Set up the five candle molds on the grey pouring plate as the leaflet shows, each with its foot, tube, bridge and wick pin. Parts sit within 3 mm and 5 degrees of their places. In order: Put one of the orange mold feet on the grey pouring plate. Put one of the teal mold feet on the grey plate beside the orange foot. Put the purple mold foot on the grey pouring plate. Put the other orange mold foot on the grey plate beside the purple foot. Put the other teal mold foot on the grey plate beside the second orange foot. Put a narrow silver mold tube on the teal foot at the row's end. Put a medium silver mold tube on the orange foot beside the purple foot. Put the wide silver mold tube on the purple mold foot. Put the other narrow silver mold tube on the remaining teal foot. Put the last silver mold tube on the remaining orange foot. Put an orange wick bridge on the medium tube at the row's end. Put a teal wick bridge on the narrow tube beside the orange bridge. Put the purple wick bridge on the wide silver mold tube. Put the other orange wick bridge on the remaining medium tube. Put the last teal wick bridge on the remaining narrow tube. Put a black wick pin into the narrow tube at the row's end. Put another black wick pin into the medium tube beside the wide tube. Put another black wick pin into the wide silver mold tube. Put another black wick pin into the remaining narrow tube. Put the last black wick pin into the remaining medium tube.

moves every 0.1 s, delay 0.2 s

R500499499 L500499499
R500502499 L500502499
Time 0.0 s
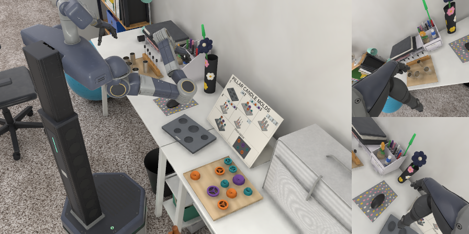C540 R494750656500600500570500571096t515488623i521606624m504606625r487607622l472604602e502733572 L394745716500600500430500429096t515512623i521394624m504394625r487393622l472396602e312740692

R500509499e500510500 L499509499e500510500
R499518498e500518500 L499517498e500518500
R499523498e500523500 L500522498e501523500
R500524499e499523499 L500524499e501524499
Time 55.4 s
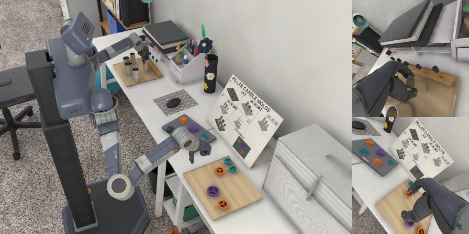C540 R516791527500600500570500571057t515510625i523582625m507582625r490540566l479539559e439765465 L442805760500600500476500403029t515475624i524431625m506432625r490460563l479461557e371766690

L516473468500513500500t501484496r500500497l500500498e495493503
L521486459500512500500e498501499
L524496454500511500500i498508498r500499498l500499498e502506497
L525501453500511500500e505509496
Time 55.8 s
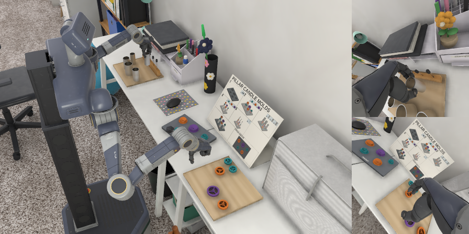C540 R516791527500600501570499571057t515510625i523582625m507582625r490540566l479539559e440765465 L448790748500600500456500410028t515476624i524432625m506432625r490460559l479460553e368762692

L524501453499511500500e507508497
L524501453499511500500m500508497r500499499l500499499e509506498
L524501453499511500500e511505499
L524500453500511500500e513504500
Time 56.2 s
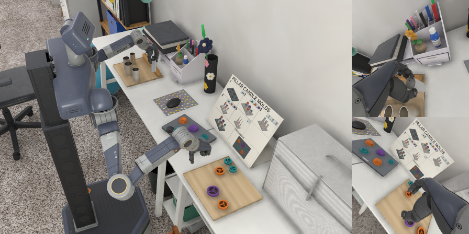C540 R516791527500600500570500571057t515510625i523582625m507582625r490540566l479539559e439765465 L459790727500600500442500419029t515476624i523432625m506432625r490459558l478459552e371765690

L524500454500510500500r499499499l500500499e515503501
L524501454499510500500e518502501
L524501453499511500500e520502500
L524500453500511499500e522501500
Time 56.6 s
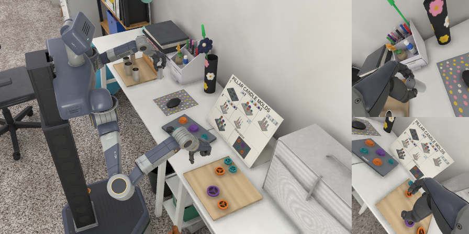C540 R516791527500600501570499571057t515510625i523582625m507582625r490540566l479539559e439765465 L469791709499600500431500428029t515476624i523432625m506432625r490458557l478458551e376766690

L524500454500511499500e524500500
L524500454500511500500e527499499
L524500454500511500500e530498498
L524501453499511500500e531498497
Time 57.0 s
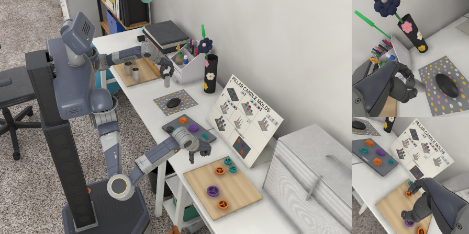C540 R516791527500600501570499571057t515510625i523582625m507582625r490540566l479539559e439765465 L480791688500600500419500441029t515476624i523432625m506432625r490458556l478458551e385767690

L524501453499511500500e532498495
L524500454500510499500e532497493
L524500454500510499500e533496491
L524501454500511500500e534496489
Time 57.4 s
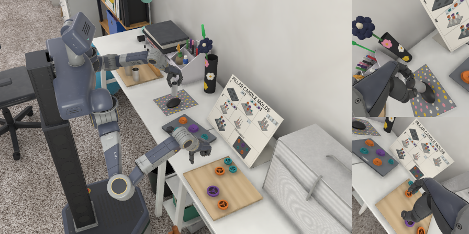C540 R516791527500600501570499571057t515510625i523582625m507582625r490540566l479539559e439765465 L493792665500600500410500457029t515476624i523432625m506432625r490458556l478458551e403766688

L524500454500511500500e534495487
L524500454499511499500e534494485
L523500454499511499500e533494483
L523500454500510500500e533494480
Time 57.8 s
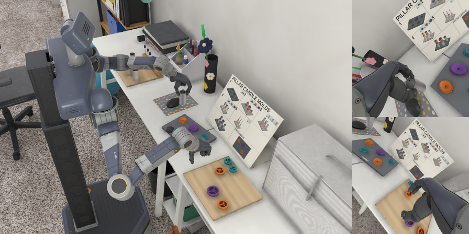C540 R516791527500600501570500571057t515510625i523582625m507582625r490540566l479539559e439765465 L504792644500600500404500472029t515476624i523432625m506432625r490458556l478458551e418763682

L524500455500510500500e533493477
L524501454500511499500e530492476
L523500454500511499500e529492474
L523500454500511499500e528492471
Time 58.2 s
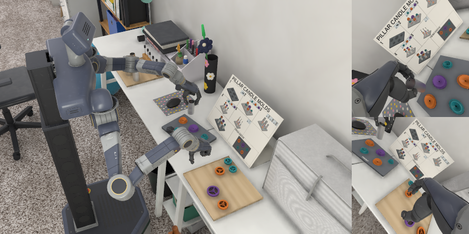C540 R516791527500600501570499571057t515510625i523582625m507582625r490540566l479539559e439765465 L515793623499600500401499489029t515476624i523432625m506432625r490458556l478458551e433760672

L524500455499510499500e526491469
L522502458499510499500e523492469
L519505463500510499500e518494472
L512510477500508499500
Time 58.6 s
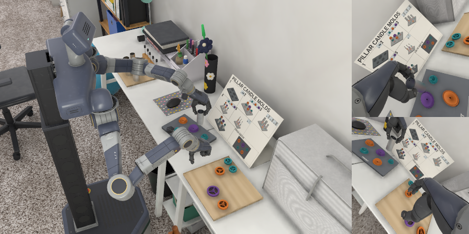C540 R516791527500600501570499571057t515510625i523582625m507582625r490540566l479539559e439765465 L526794603499600500400499505029t515476624i523432625m506432625r490458556l478458551e444756659

L504513491499505499500
L500510499499503500500
L499503501
hold
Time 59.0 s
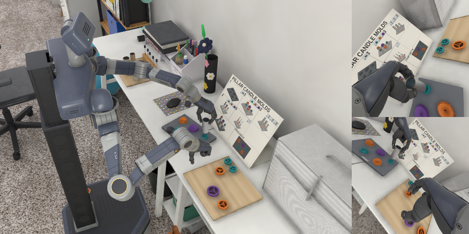C540 R516791527500600501570499571057t515510625i523582625m507582625r490540566l479539559e439765465 L530799596499600500401499514029t515476624i523432625m506432625r490458556l478458551e447756654

hold
hold
hold
L498499502
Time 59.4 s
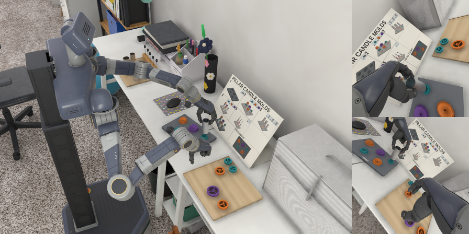C540 R516791527500600501570499571057t515510625i523582625m507582625r490540566l479539559e439765465 L530799596500600500401500514029t515476624i523432625m506432625r490458556l478458551e447756654

L498499503
hold
hold
hold
L499508499
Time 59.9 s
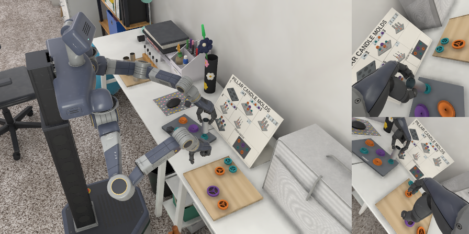C540 R516791527500600501570499571057t515510625i523582625m507582625r490540566l479539559e439765465 L530799597500600500401500514029t515476624i523432625m506432625r490458556l478458551e446757654

L498516497
L498517498
L499514500501500499500
L499511501
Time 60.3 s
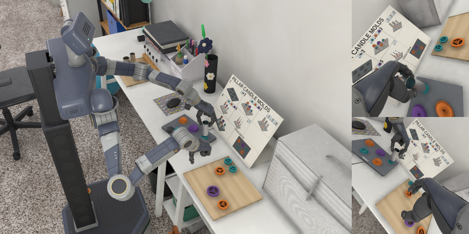C540 R516791527500600501570499571057t515510625i523582625m507582625r490540566l479539559e439765465 L530804596500600500401500514029t515476624i523432625m506432625r490458556l478458551e446759653

L498509500
L499505501
hold
hold
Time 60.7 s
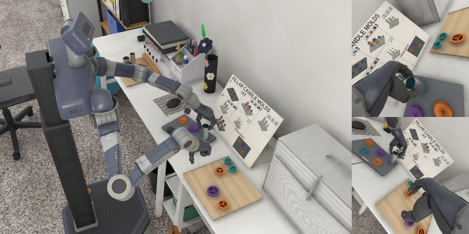C540 R516791527500600501570499571057t515510625i523582625m507582625r490540566l479539559e439765465 L530808596500600501401500514029t515476624i523432625m506432625r490458556l478458551e445761653

hold
Lt500492499i500504499m500504499
L499499500499499500500t501500500i500501500m500501500
Lt500501500i500498500m500498500
L498500500500499500500t500502500i500497500m500497500
